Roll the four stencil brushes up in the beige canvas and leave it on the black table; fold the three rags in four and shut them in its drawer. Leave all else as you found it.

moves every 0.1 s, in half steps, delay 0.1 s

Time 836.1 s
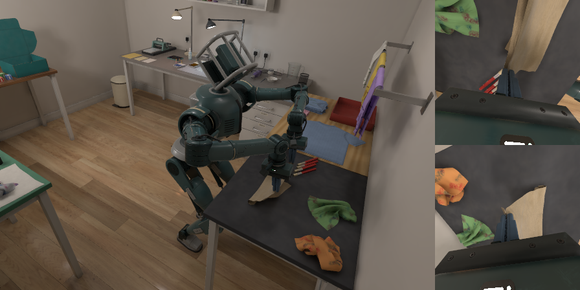C534 R574672438518598494415519550002e494612415 L603671487514598488415518549002e617619565

R521426485493500490500 L522426486492500487500
R523426485494500488500 L524426488493500485500
R522426486492500487500 L524426488495500486500
R522426486492500487500 L523426485494500488500
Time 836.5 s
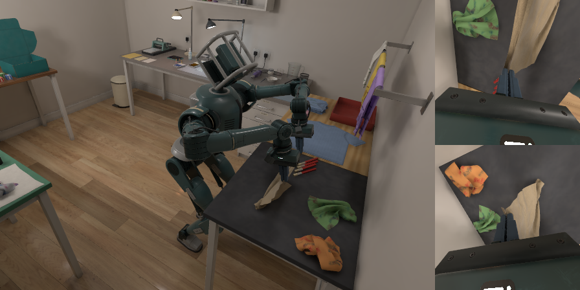C534 R579656435526596489417529549002e493608416 L608655484523596483417529548002e614611565

R525426486493500490500e502472514 L525428486494500488500e483462500
R526426484493500490500e507470515 L528426485494500488500
R526426484493500490500e508474513 L528426485494500488500
R527428483494500488500e511478513 L527430483494500488500
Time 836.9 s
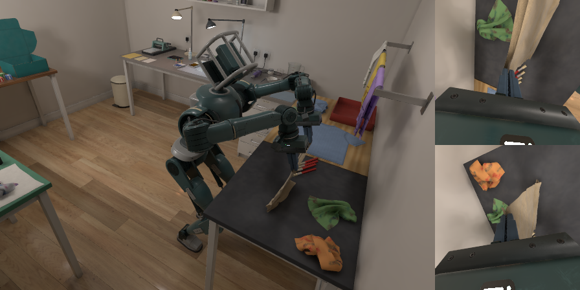C534 R584639432534593484420538547002e495602419 L614638480531592478420538547002e611603564

R527436483494500488500e511480513 L527436483493500490500
R526442484494500491500 L526442484494500491500
R521456488495502494500 L521454488496500492500
R514468491496500495500 L516470492497500493500
